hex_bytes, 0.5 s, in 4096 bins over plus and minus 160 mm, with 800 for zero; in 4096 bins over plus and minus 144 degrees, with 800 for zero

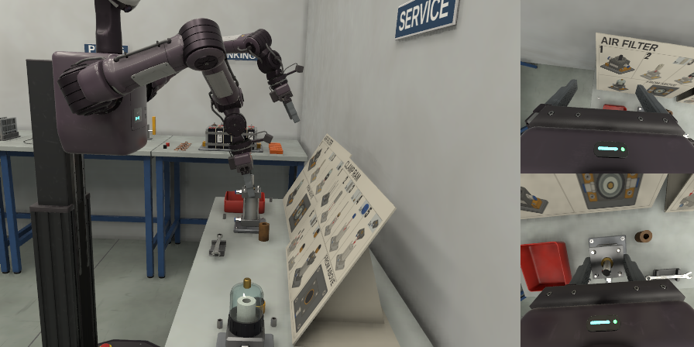R -15 340 1217, 26 96 1, 1 1 -100, 57. L 124 139 1471, 45 89 2, 4 0 -100, 110. Base. Camera 462, 1 23 97, 100 -4 0

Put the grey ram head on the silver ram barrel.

7FD8018108008008005CB800800800800800800000800800800
